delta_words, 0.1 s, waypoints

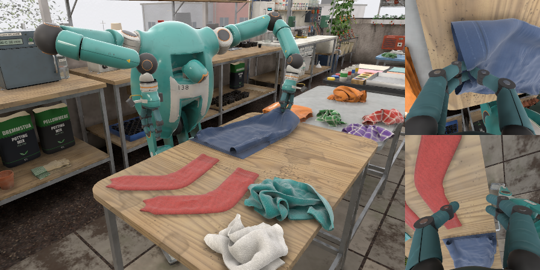R -180 393 955, 2 100 -6, -59 6 80, 49, tips 0 -34 146, 12 33 147, -12 33 147. L 388 446 1334, -19 96 -20, -62 -28 -73, 0, tips 0 4 141, 12 -8 145, -12 -8 145. Base. Camera 1317, 0 39 92, 100 1 0

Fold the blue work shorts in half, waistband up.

R left 1 down 1 tipaway 0 close 1t500500500i500500500m500500500 L right 10 down 25 away 15 tipnear 1 tipleft 1t500487492i500514494m500514493 B500500500
